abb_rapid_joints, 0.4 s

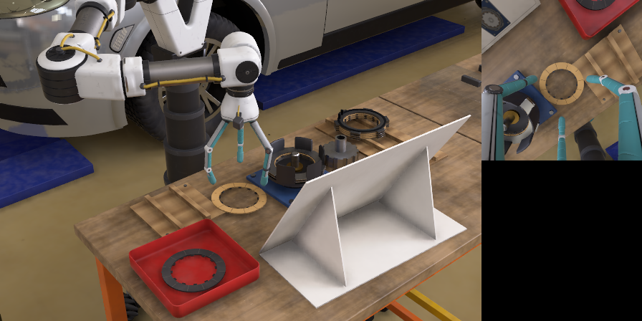R joints 75 56 -79 110 -101 93 40, 448 -217 75, 0 -5 -100, -98 -22 1, 117, tips 0 -65 200, 57 33 199, -56 33 200. Torso joints 401. Base. Camera 1372 -1108 906, -61 59 -53, 71 71 -3
MoveAbsJ [74.9,55.8,-79.0,109.6,-100.9,93.2,40.2], vmax, fine, tool0;
g_MoveTo 117.5;
Set_thumb [0.0,-65.0,200.0];
Set_index [56.5,32.8,199.5];
Set_middle [-56.2,32.9,199.6];
Set_torso [401.3];
Set_base [0.0,0.0,0.0];

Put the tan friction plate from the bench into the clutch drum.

MoveAbsJ [70.9,55.8,-80.5,108.5,-104.7,88.8,39.5], vmax, fine, tool0;
g_MoveTo 117.6;
Set_thumb [0.0,-64.8,200.0];
Set_index [56.5,32.6,199.5];
Set_middle [-55.8,32.8,199.6];
Set_base [0.0,0.1,0.0];
